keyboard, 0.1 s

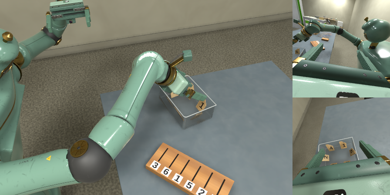R 144 568 620, 68 65 35, 45 1 -89, 110. L -249 427 754, 23 7 -97, -97 3 -23, 110. Camera 716, 0 71 71, 100 0 0

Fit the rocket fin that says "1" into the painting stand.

R> f6 L> f1 s1
